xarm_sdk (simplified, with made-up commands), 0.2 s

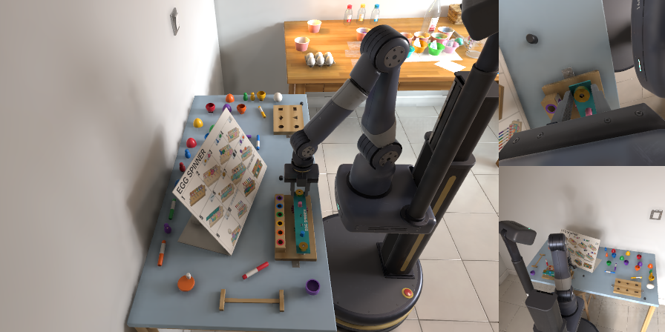R 321 85 55, 0 0 -100, -100 -1 0, 37. Base. Camera 407 874 957, 8 -71 -70, -100 -6 -5
arm.set_servo_cartesian([320.5, 85.3, 55.5, 180.0, -0.1, -89.7])
arm.set_gripper_position(284)
base.move(0.0, 0.0, 0.0)

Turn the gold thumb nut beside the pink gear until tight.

arm.set_servo_cartesian([320.5, 84.8, 55.1, 179.6, 0.2, -60.2])
base.move(0.1, -0.1, 0.0)
